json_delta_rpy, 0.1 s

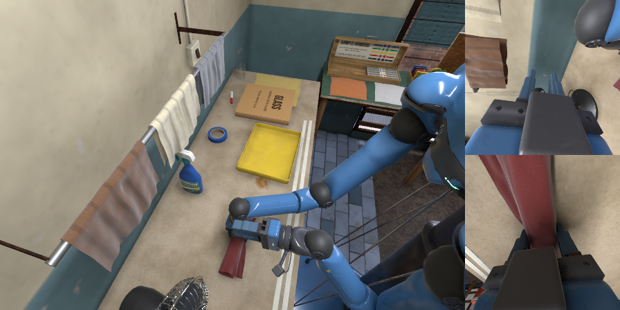R 543 31 856, 0 0 -100, 100 -6 0, 55. L 520 139 1161, 98 -3 -18, -18 1 -98, 30. Base. Camera 449 448 1845, 18 -64 -75, -97 -26 -1

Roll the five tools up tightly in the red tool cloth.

{"right": {"grip": 0.56}}
